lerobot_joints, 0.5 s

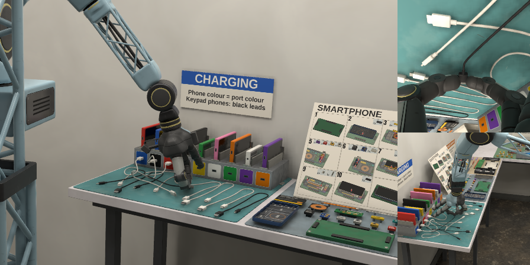R joints -6 66 -41 108 -103 -21 94, 625 -351 18, 6 -30 -95, 100 1 6, 8, tips 0 -18 159, 30 127 155, 0 13 161, -30 128 154. Torso joints 645. Camera -938 -542 495, 97 10 -20, 12 -99 5
{"j1.pos": -6.0, "j2.pos": 66.2, "j3.pos": -40.8, "j4.pos": 107.7, "j5.pos": -103.0, "j6.pos": -20.8, "j7.pos": 94.0, "grip.pos": 5, "thumb_x.pos": 0.0, "thumb_y.pos": -17.7, "thumb_z.pos": 158.6, "index_x.pos": 30.3, "index_y.pos": 126.5, "index_z.pos": 155.3, "middle_x.pos": 0.0, "middle_y.pos": 13.4, "middle_z.pos": 161.4, "ring_x.pos": -30.3, "ring_y.pos": 128.1, "ring_z.pos": 153.6, "t1.pos": 644.7}

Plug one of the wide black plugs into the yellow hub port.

{"j1.pos": -5.2, "j2.pos": 66.6, "j3.pos": -39.7, "j4.pos": 107.3, "j5.pos": -102.2, "j6.pos": -20.0, "j7.pos": 92.9, "grip.pos": 0, "thumb_x.pos": 0.0, "thumb_y.pos": -6.6, "thumb_z.pos": 151.3, "index_x.pos": 30.3, "index_y.pos": 126.5, "index_z.pos": 155.4, "middle_x.pos": 0.0, "middle_y.pos": -3.7, "middle_z.pos": 151.1, "ring_x.pos": -30.3, "ring_y.pos": 127.7, "ring_z.pos": 154.4, "t1.pos": 644.9}
